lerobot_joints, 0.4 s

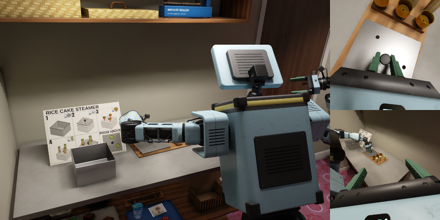R joints 42 59 63 132 -52 90 -17, 278 -347 1236, 59 77 -25, 80 -50 34, 110. L joints 102 66 -88 83 -63 56 -62, 564 375 839, 23 -53 -82, -91 -41 0, 27. Torso joints 396. Base. Camera -856 716 1642, 88 -27 -38, -28 -96 4
{"right_j1.pos": 42.5, "right_j2.pos": 58.5, "right_j3.pos": 62.6, "right_j4.pos": 132.3, "right_j5.pos": -51.9, "right_j6.pos": 90.4, "right_j7.pos": -17.0, "right_grip.pos": 100, "left_j1.pos": 101.9, "left_j2.pos": 66.1, "left_j3.pos": -88.5, "left_j4.pos": 82.9, "left_j5.pos": -63.2, "left_j6.pos": 56.0, "left_j7.pos": -61.9, "left_grip.pos": 25, "t1.pos": 396.0, "forward.pos": 0.0, "left.pos": 0.0, "turn_left.pos": 0.0}

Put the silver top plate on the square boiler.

{"right_j1.pos": 42.5, "right_j2.pos": 58.4, "right_j3.pos": 62.9, "right_j4.pos": 132.3, "right_j5.pos": -51.8, "right_j6.pos": 90.6, "right_j7.pos": -17.0, "right_grip.pos": 100, "left_j1.pos": 103.8, "left_j2.pos": 67.9, "left_j3.pos": -88.3, "left_j4.pos": 86.1, "left_j5.pos": -65.2, "left_j6.pos": 55.6, "left_j7.pos": -56.2, "left_grip.pos": 0, "t1.pos": 396.0, "forward.pos": 0.0, "left.pos": 0.2, "turn_left.pos": 0.0}
